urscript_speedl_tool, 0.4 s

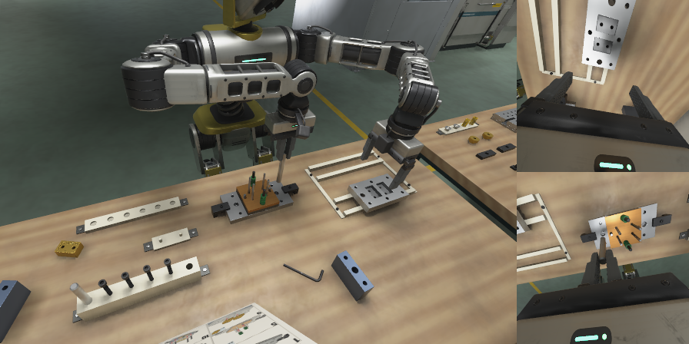R 102 456 533, 0 100 0, -92 0 -40, 13. L 357 469 510, 0 100 0, 39 0 -92, 104. Base. Camera 627, 5 70 71, 100 -8 0

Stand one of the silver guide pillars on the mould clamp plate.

speedl(in_tool([0.000, 0.001, 0.090, 0.00, 0.00, 0.00]), a=5) # right
rq_move(255) # right
speedl(in_tool([0.000, 0.000, 0.000, 0.00, 0.00, 0.00]), a=5) # left
rq_move(14) # left
set_base([0.000, 0.000, 0.000])
